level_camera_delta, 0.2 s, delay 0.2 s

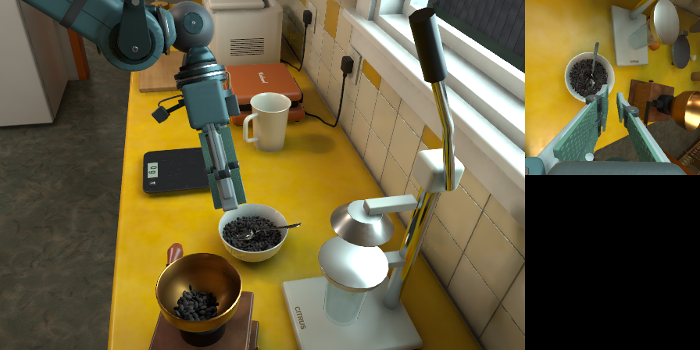R -46 528 611, 23 87 -43, 5 -45 -89, 18. Camera 682, 2 61 79, 100 -3 0

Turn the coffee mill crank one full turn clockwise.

R428477481444514514500
